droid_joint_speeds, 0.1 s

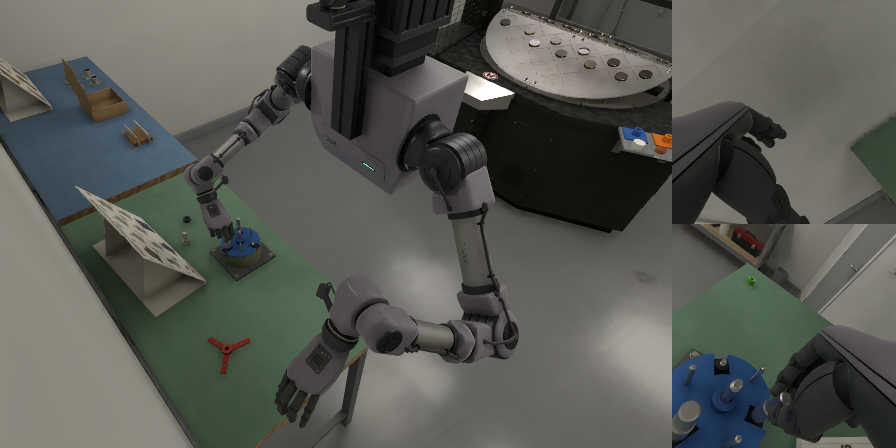R joints -25 45 103 81 -68 -87, 246 -376 138, -1 2 -100, 12 99 2, 7, tips 14 34 124, 21 56 125, 5 56 125, -12 41 59, -27 38 54. L joints 9 40 126 -145 92 -157, 440 270 409, 0 0 -100, -100 0 0, 96, tips 15 12 123, 26 -105 124, 5 -106 125, -16 -106 122, -40 -102 103. Torso joints 737. Base. Camera 650 517 1193, -50 -48 -72, -73 68 5

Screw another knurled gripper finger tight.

[-0.75, 0.01, 0.47, -0.86, 1.69, 2.08, 1.00, 0.000, 0.000, 0.000, 0.000, 0.000, 0.000, 0.000, 0.000, 0.000, -0.001, 0.006, -0.015, -0.001, 0.006, -0.013, 0.00, 0.00, 0.01, 0.00, 0.00, 0.00, 0.00, 0.000, 0.000, 0.000, 0.000, 0.000, 0.000, 0.000, 0.000, 0.000, 0.000, 0.000, 0.000, 0.000, 0.000, 0.000, -0.001, 0.000, 0.000, 0.00]
